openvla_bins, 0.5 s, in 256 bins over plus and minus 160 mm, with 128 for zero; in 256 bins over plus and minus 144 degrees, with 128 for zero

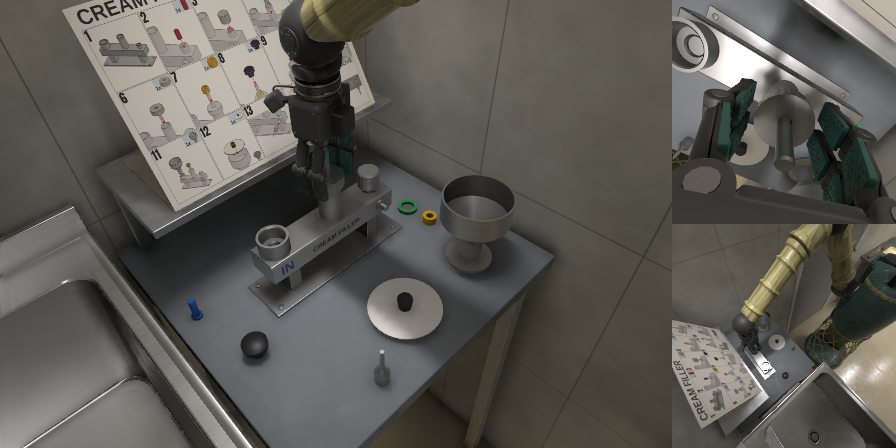R -14 -78 786, 6 72 69, 57 -60 57, 63. Camera 666, -7 -72 -69

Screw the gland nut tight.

128 128 128 128 127 127 109
